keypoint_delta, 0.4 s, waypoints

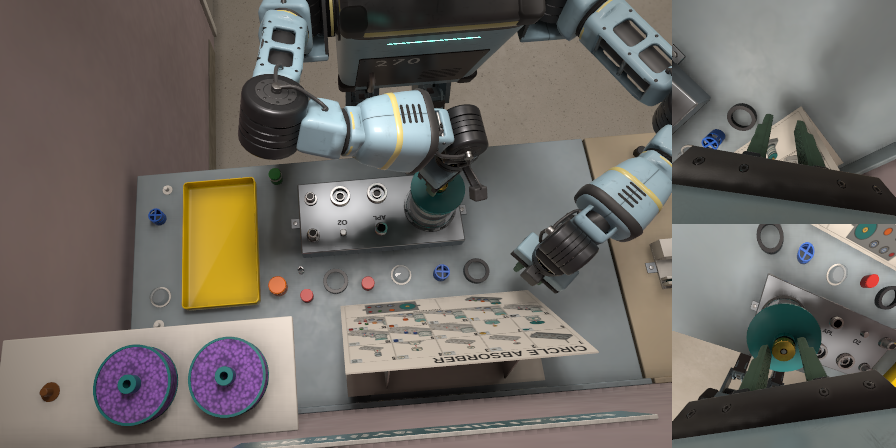R 188 947 390, 0 100 0, -77 0 -64, 38. L 374 1043 223, 0 100 0, 70 0 -72, 31. Base. Camera 1133, -2 95 31, 100 2 0

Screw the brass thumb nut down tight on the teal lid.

R501500500474500499525500500 L500500500 B500500500
